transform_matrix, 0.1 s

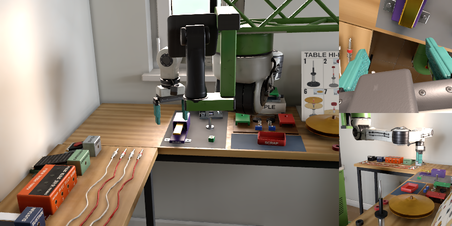R 533 -396 110, 0 1 -100, -93 -38 0, 94. Base. Camera 440 941 633, 7 -93 -35, -100 -6 -4
matrix: 0.376 -0.926 0.000 0.533 -0.926 -0.376 0.007 -0.396 -0.006 -0.003 -1.000 0.110; gripper: 0.094
base: 0.000 0.000 0.000

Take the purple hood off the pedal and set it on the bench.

matrix: 0.218 -0.976 -0.004 0.517 -0.976 -0.218 0.000 -0.447 -0.001 0.004 -1.000 0.099
